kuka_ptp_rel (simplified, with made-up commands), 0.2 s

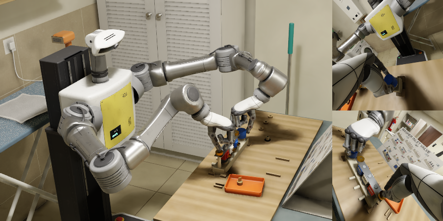R joints 75 55 -47 125 69 -84 54, 605 -93 116, 3 2 -100, 88 48 4, 0, tips 17 41 134, 18 60 135, 6 47 80, -11 43 72. L joints 92 48 -68 81 139 -101 -88, 595 122 77, -3 -2 -100, 85 52 -4, 16, tips 15 -28 134, 17 -72 136, 7 -48 67, -12 -46 60. Torso joints 534. Base. Camera 1184 -1477 954, -45 79 -42, 88 47 -6

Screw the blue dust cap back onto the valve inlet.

L: PTP_REL {A1 -0.08, A2 0.40, A3 0.01, A4 0.30, A5 -0.03, A6 0.92, A7 0.93}
L: GRIP(1.7)
L: SET_thumb({thumb_x 0.0, thumb_y 12.8, thumb_z 3.1})
L: SET_index({index_x -1.0, index_y -14.2, index_z 5.1})
